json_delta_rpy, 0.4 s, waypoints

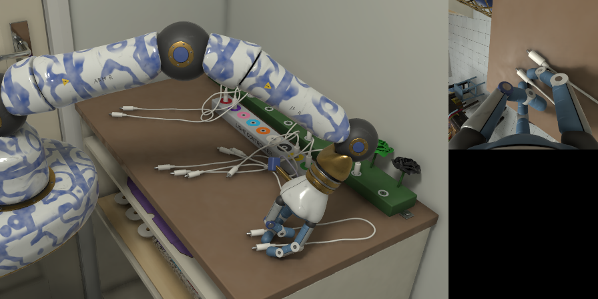R 432 -310 867, -53 18 -83, 79 -26 -56, 25, tips 0 28 102, 15 7 146, -15 7 146. Base. Camera -67 -922 1585, 45 70 -55, 85 -52 4

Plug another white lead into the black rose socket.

{"arm": {"position": {"x": -0.5, "y": 0.4, "z": -3.6}, "grip": 0.21, "thumb": {"thumb_x": 0.0, "thumb_y": -0.1, "thumb_z": -0.6}, "index": {"index_x": 1.5, "index_y": 6.9, "index_z": 3.6}, "middle": {"middle_x": -0.6, "middle_y": 5.7, "middle_z": 3.7}}, "base": {"forward": -0.1, "left": 0.1, "turn_left": 0.0}}
